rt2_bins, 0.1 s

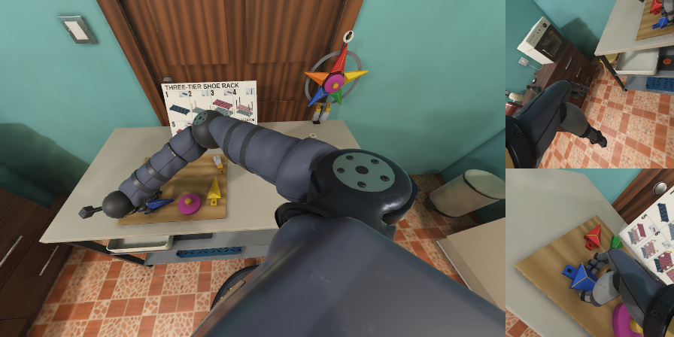R 585 -23 24, 0 0 -100, 84 -54 0, 39, tips 15 18 124, 24 74 125, 6 70 125, -10 41 63, -21 39 56. L 334 382 189, 0 0 -100, -100 0 0, 96, tips 15 12 123, 21 -106 124, 4 -106 125, -13 -107 122, -28 -104 102. Base. Head -49 52. Camera 99 -57 626, 40 -46 -79, -76 -65 0

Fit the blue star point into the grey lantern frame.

0 128 128 129 128 128 128 190 128 128 128 128 128 128 128 128 128 128 128 128 128 128 127 128 128 128 128 128 128 0 128 128 128 128 128 128 128 128 128 128 128 128 128 128 128 128 128 128 128 128
